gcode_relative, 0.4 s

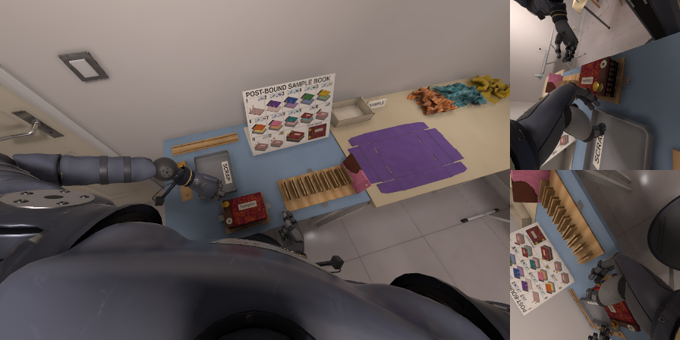R 264 -62 125, 82 58 2, 26 -33 -91, 16, tips 15 32 125, 24 62 125, 7 63 126, -9 40 66, -21 39 59. L 305 228 84, 34 -7 -94, 26 96 2, 36, tips 16 -21 124, 24 -72 125, 6 -72 125, -10 -40 66, -21 -39 60. Base. Head 13 63. Camera 112 15 736, 44 10 -89, 23 -97 0

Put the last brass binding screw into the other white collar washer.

T1 G91 G1 X0.0 Y0.0 Z0.0 A0.0 B0.0 C0.0 S15.7
T2 G91 G1 X22.3 Y43.6 Z-6.7 A-4.4 B0.9 C22.5 S35.8
